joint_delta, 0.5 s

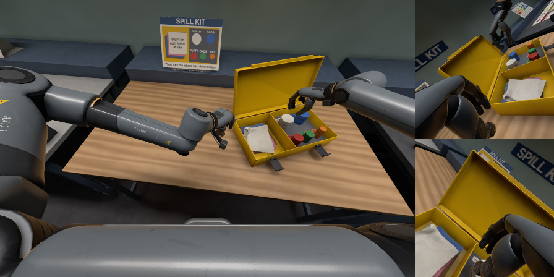R joints 20 92 -28 110 88 -40 5, 577 -384 227, 5 5 -100, 93 37 7, 23, tips 17 27 123, 25 66 124, 6 67 124, -13 40 66. L joints 84 52 -102 128 13 -48 94, 477 -73 211, 20 -17 -96, -76 60 -26, 23, tips 17 -27 123, 25 -67 124, 6 -67 124, -13 -40 67. Torso joints 712. Base. Head 0 55. Camera 122 1 656, 57 0 -82, 0 -100 0

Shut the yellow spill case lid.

R491515504507488515504499t500500500i500500500m500500500r500500500 L495533492519480527476501t500501500i500500500m500500500r500500500 B500500500
